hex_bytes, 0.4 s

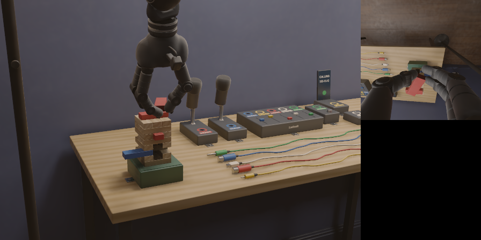R -42 287 967, -3 97 26, -94 6 -34, 13, tips 0 -19 176, 15 11 175, -15 21 179. Base. Camera 532, 0 31 95, 100 0 0

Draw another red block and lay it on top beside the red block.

66B9CB74B8E9823B63FFF800800800800800800800800800800800800
